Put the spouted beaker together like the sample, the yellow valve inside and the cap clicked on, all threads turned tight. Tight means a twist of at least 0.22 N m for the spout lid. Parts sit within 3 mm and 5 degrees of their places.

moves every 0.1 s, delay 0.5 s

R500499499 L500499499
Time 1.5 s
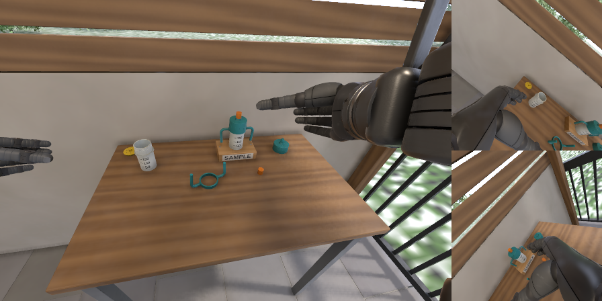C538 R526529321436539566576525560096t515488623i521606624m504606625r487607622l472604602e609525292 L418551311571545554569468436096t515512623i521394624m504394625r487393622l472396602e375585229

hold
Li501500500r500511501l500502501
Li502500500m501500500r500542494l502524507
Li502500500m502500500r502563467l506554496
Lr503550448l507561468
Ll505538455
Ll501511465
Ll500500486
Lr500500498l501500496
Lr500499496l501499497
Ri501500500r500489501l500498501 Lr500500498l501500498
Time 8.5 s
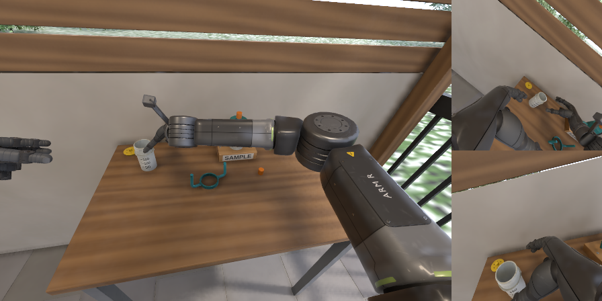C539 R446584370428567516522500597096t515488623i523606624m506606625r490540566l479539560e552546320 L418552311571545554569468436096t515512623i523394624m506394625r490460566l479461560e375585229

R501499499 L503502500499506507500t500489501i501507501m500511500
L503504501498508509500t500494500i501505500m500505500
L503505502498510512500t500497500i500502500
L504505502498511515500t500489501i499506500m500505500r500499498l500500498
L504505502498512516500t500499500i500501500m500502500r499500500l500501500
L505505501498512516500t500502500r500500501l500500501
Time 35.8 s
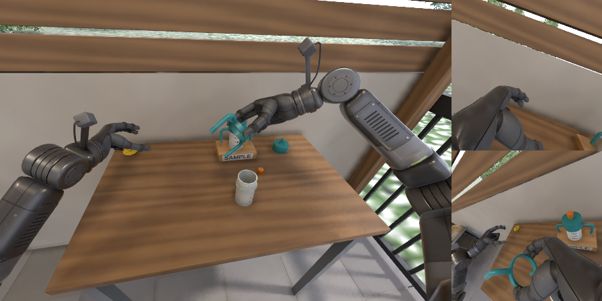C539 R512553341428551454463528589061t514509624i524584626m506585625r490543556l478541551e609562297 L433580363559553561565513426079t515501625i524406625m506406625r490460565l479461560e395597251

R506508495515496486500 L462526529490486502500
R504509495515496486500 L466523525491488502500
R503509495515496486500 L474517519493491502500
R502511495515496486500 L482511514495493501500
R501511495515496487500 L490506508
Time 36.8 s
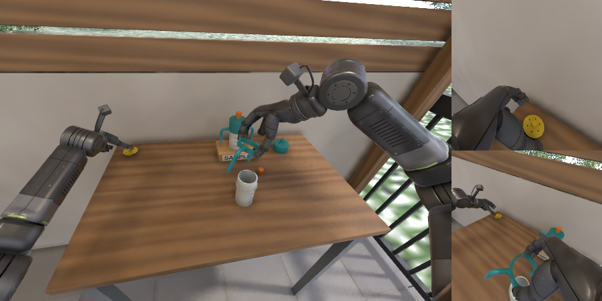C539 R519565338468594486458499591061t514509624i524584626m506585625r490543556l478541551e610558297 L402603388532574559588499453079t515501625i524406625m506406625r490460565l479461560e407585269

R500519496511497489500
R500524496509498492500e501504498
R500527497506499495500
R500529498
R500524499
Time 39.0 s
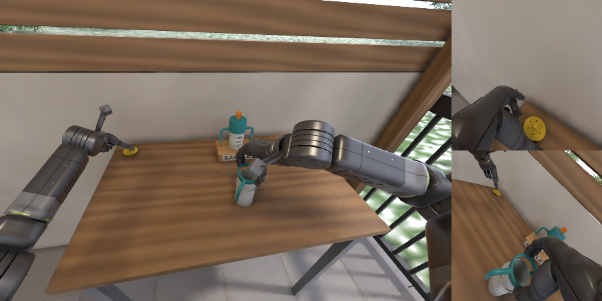C539 R520587337496599514449486585061t514509624i524584626m506585625r490543556l478541551e610562296 L402603388531575559588500453071t515511623i516395624m506456580r490460565l479461560e407585270

R499499496 Lt500485502i500508502
R499500495 Lt500483501i500511501
R499502496t502517499i500492499m499493499 Lt500488500i500513500
R499504498500500501500 Lt500489500i500511500
R499503501 Lt500488500i500512500
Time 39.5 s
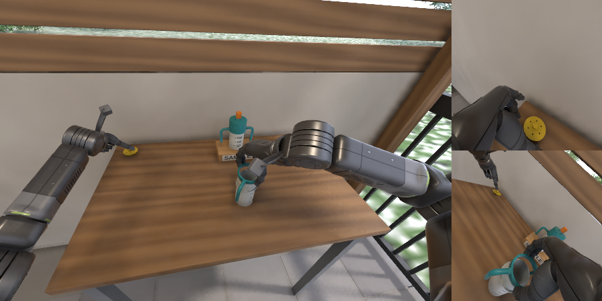C539 R520587337496599514449486585061t514509624i524584626m506585625r490543556l478541551e610562296 L402603388531575559588500453069t515510623i515395624m506457574r490460565l479461560e407585270

R499501503498500500500 Lt500485500i500513500
R498501504492500497500 Li500512500
R497503503486500495500 Lt500493500i500512500
R498504502489500496500 Lt500500499i500504500
R499505500 Lt501493498i501509498m500500498r500500498l500500498
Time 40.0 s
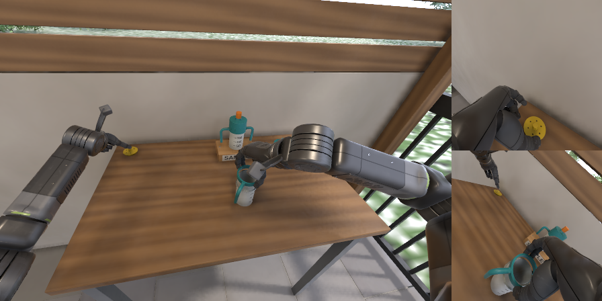C539 R520588337495599514449486585061t515509624i524584625m506585625r490543556l478541551e611563295 L402603388531575559588500453037t515488625i515414625m506457574r490460565l479461560e407585270

R500505498 Lt500502500i500501500m500499500r500500501l501500500
R501505498500500500500 Lt500497500i500505499m500499500r499500500l500500499
R500505498 Lt499501501i499499501m500500501r500500501l500500501
R500506499 Lt500497500i500503500
R499506499t500517499 Lt501491498i501509498m500500497r500500498l500500498
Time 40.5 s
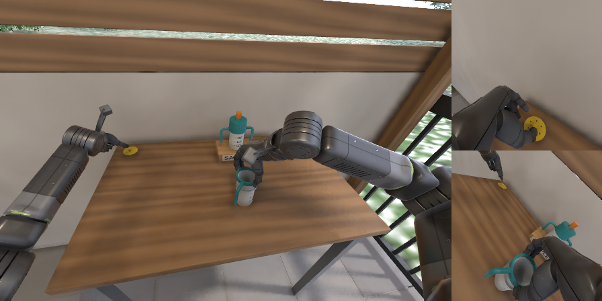C539 R520590338499600500449500586061t515509624i524584625m506585625r490543556l478541551e607563299 L402603388531575559588500453018t515476624i515429625m506457574r490460565l479461559e407585269

R500505499 Lt500501500i500499500m500500501r500500501l501500500
R500504499 Lm500500501l500500501
R500504499
R499505499
R499504499
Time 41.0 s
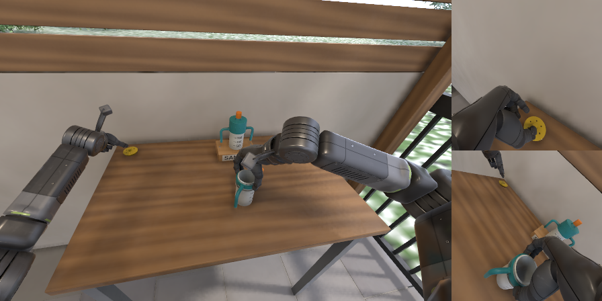C539 R520594338499600500449500586061t515509624i524584625m506585625r490543556l478541551e607564298 L402603388531575559588500453012t515472624i516434625m506457573r490460565l479461559e407585269

R500499499
hold
hold
hold
hold
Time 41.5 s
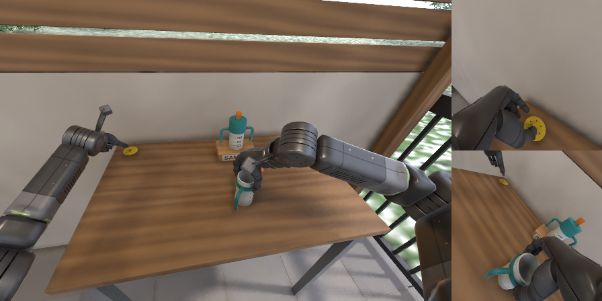C539 R519596338499600500449500586061t515509624i524584625m506585625r490543556l478541551e608565298 L402603388531574559588500453017t515475624i515431625m506457574r490460566l478461560e407585270

hold
Rt500516499m501493500
R499499498t500508500i500496500m500497500
Rt500499500i500501500m499500500
Rm499501500
Rt501499500i500502500m500502500
Rt500498500i500502500m500502500
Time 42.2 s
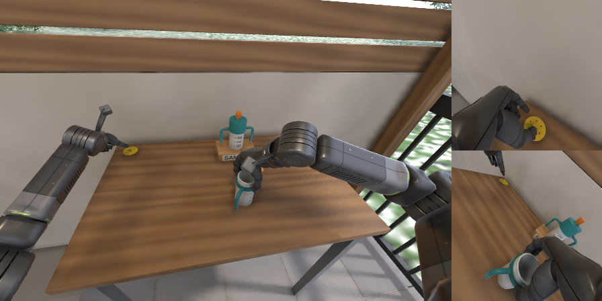C539 R520596338499600500449500586061t514509625i524584625m506585625r490543556l478541551e608565298 L402603388531575559588500453017t515476624i515431625m506457574r490460566l478461560e407585270

Rt500497500i500503500m500503500
Rt500493500i500508500m500507500r500499502l501498502
Rm501506500r500498506l500498505
Rt501496500r500499504
Rr500499507
R500495499i499500500l500501503
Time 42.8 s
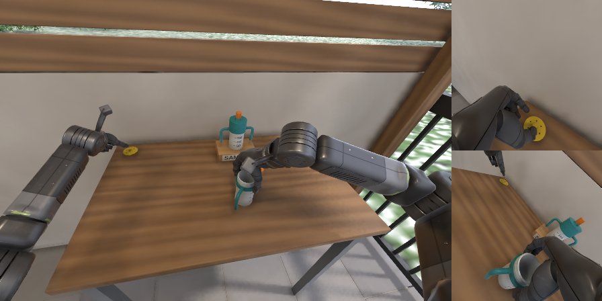C539 R520596337499600500449500586067t514505625i524587625m505589625r490543556l478541551e608565298 L402603388531575559588500453017t515476624i515431625m506457574r490460566l478461560e407585269

R500489499r500499504
R501480501r500500502l501500502
R502472503
R506470509500501500500l500500501
R512473517500502500500l500500501
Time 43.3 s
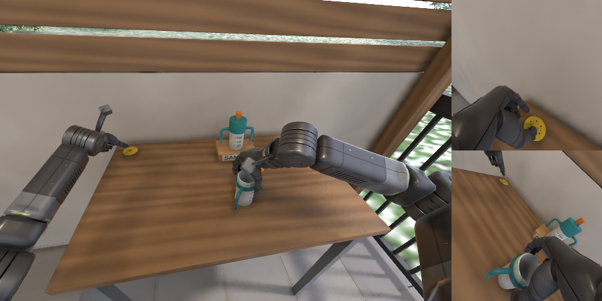C539 R520595337499600500449500586080t515500625i524594625m506594625r490540564l478540556e608565298 L402603388531575559588500453017t515476624i515431625m506457574r490460566l478461560e407585269

R519484528500503500500
R526496537500503500500
R530505543500504500500l500499501
R532509545500505499500
R532510547501505499500
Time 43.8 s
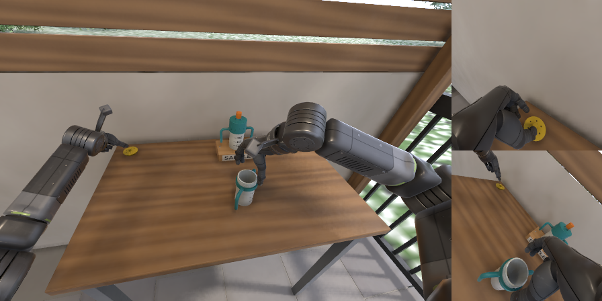C539 R522584341499600500450500587080t515499625i523594625m506594625r490540566l478540559e607561299 L402603388531574559588500453017t515476624i515431625m506457574r490460566l478461560e407585270

R532510547501505500500
R532511546501504500500e497501503
R532510546501505500500e494501505
R532510546501505499500e490501509
R532510547501505500500e486501512
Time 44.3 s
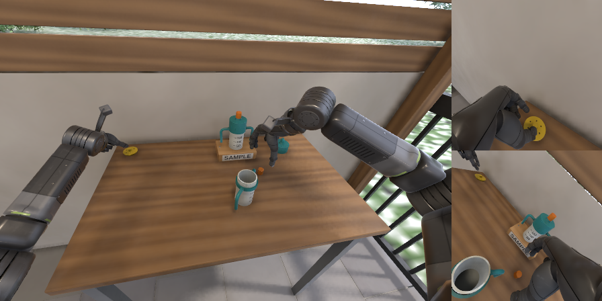C539 R536586361500600499456501590080t515499625i523594625m506594625r490540566l478539560e609562297 L402603388531575559588500453017t515476624i515431625m506457574r490460566l478461560e407585269

R531511546501504500500e483502514
R531509547501505500500
R529509543501505499500
R526507539501504499500
R520506530501503499500
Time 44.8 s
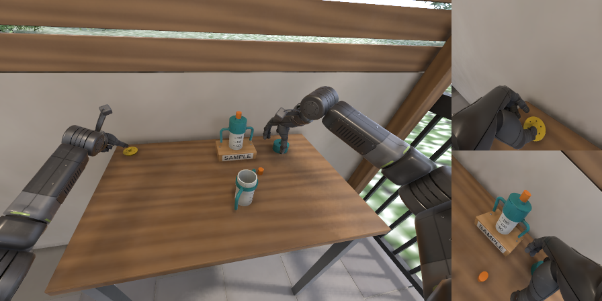C539 R552592384500600499463501593080t515499625i523594625m506594625r490540566l478539560e606562300 L402603387531575559588500453017t515476624i515430625m506457574r490460566l478461560e407585269

R513502521
R507500510
R503498504501501500500
R500498500
hold
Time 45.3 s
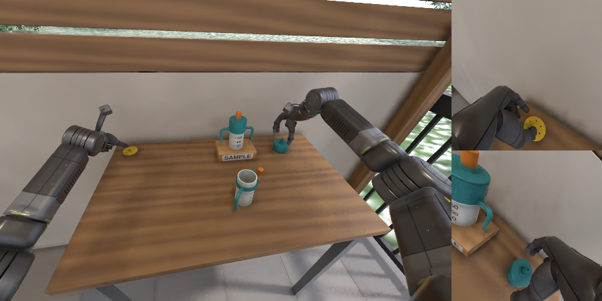C539 R566597404500600499469501595080t515499625i523594625m506594625r490540566l478539560e595562308 L402603387531575559588500453017t515476624i515430625m506457574r490460566l478461560e407585269

hold
hold
L500499499
L501501500
L501504501
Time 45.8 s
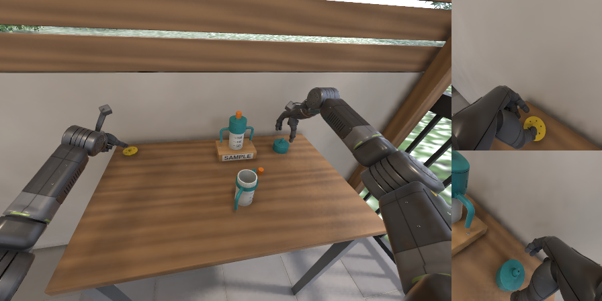C539 R568597407500600500470500596080t515499625i523594625m506594625r490540566l478539560e592562309 L402603387531575559588500453017t515476624i515430625m506457574r490460566l478461560e407585269

L502509503
L503513505
L504515506
L504515506
L503512504
L502509502
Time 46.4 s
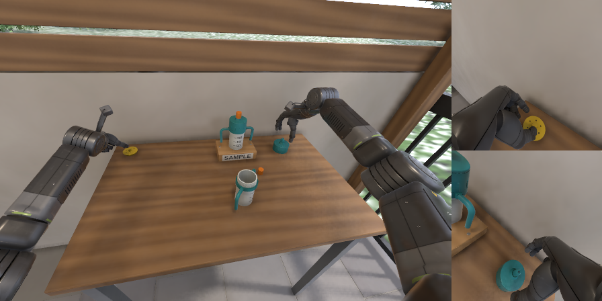C539 R568597407500600500470500596080t515499625i523594625m506594625r490540566l478539560e592562309 L402604388531574559588500453017t515476624i515430625m506457574r490460566l478461560e408585270

L500505501
L500504500
hold
hold
hold
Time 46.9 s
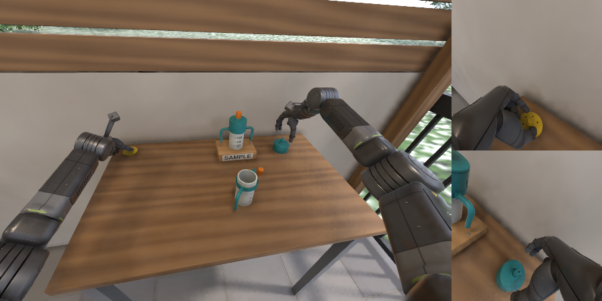C539 R568597407500600500470500596080t515499625i523594625m506594625r490540566l478539560e592562309 L404611391531575559588500453017t515476624i515430625m506457574r490460566l478461560e412585272

hold
hold
hold
L500500499t499501501
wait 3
Lt499497500i499502500
Lt499491500i500507500
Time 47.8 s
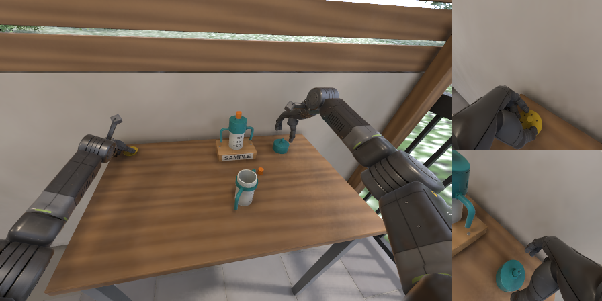C539 R568597407500600500470500596080t515499625i523594625m506594625r490540566l478539560e592562309 L404613392531575559588500453017t515475624i515430625m506457574r490460566l478461560e412585272

Lt499494499i500511500
Lt499494499i501510500
Lt499495500i501505500
L499500498t499497500i500499500
Lt499501500i500502500
